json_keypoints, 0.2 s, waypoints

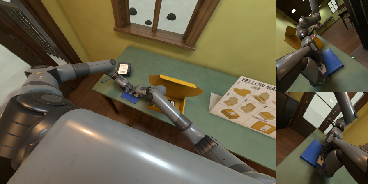R 433 157 26, 3 26 -96, 12 96 26, 39, tips 16 17 124, 26 73 125, 6 72 125, -15 73 121. L 444 255 27, -4 -27 -96, 12 96 -27, 40, tips 16 -16 124, 26 -73 125, 6 -71 125, -15 -73 121. Base. Head 21 60. Camera 112 24 685, 46 18 -87, 36 -93 0
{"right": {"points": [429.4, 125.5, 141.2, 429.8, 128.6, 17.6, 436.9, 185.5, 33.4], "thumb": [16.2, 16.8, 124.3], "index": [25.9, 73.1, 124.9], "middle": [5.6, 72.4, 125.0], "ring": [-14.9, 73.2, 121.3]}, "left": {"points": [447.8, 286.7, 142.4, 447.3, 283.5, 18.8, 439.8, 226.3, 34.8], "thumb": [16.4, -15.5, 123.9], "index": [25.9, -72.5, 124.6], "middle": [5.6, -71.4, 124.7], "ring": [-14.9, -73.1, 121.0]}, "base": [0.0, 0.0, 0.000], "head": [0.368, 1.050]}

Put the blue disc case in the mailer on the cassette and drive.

{"right": {"points": [424.0, 127.6, 159.1, 425.1, 137.7, 37.4, 429.6, 180.5, 49.2], "thumb": [17.2, 28.8, 122.3], "index": [25.8, 72.5, 124.9], "middle": [5.6, 75.4, 125.3], "ring": [-15.4, 73.0, 121.3]}, "left": {"points": [439.5, 280.4, 160.0, 438.6, 269.0, 38.4, 433.3, 226.1, 50.8], "thumb": [17.4, -28.5, 122.9], "index": [25.7, -72.9, 124.9], "middle": [5.6, -76.3, 125.1], "ring": [-15.4, -73.9, 121.1]}}
